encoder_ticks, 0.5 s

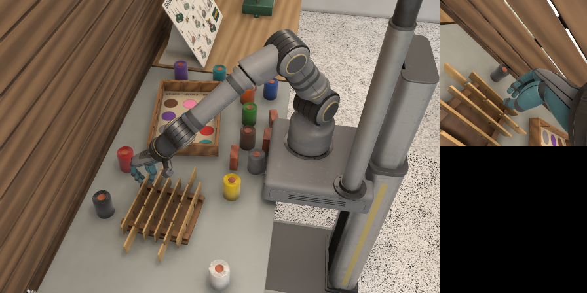R joints -49 26 -13 99 -37 33 72, 493 266 946, 0 0 -100, 100 -8 0, 12, tips 13 27 104, 18 52 106, 3 52 105. Torso joints 541. Base. Camera 157 1012 1878, 12 -69 -71, -98 -17 0
1490,2344,1905,3177,1623,2422,2864,12,13,27,104,18,52,106,3,52,105,541,0,0,2048

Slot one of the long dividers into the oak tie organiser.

1490,2344,1905,3177,1623,2422,2864,12,13,27,104,18,52,105,3,52,105,541,6,3,2042
